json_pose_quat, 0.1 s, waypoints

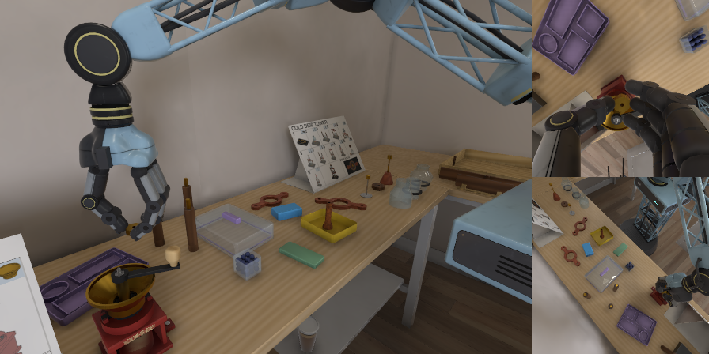R 521 642 219, 1 1 -100, -45 -89 -1, 22, tips 0 -20 174, 30 15 176, 0 25 178, -30 16 176. Camera 0 687 467, 79 -51 -34, -54 -84 -1
{"arm": {"position": [0.521, 0.642, 0.219], "rotation": [0.004, -0.973, 0.232, -0.002], "gripper": 0.022, "thumb": [0.000, -0.020, 0.174], "index": [0.030, 0.015, 0.176], "middle": [0.000, 0.025, 0.178], "ring": [-0.030, 0.016, 0.176]}}

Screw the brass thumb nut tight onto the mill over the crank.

{"arm": {"position": [0.465, 0.675, 0.215], "rotation": [0.003, -0.975, 0.221, 0.002], "gripper": 0.008, "thumb": [0.000, -0.013, 0.172], "middle": [0.000, 0.011, 0.174], "ring": [-0.030, 0.015, 0.176]}}
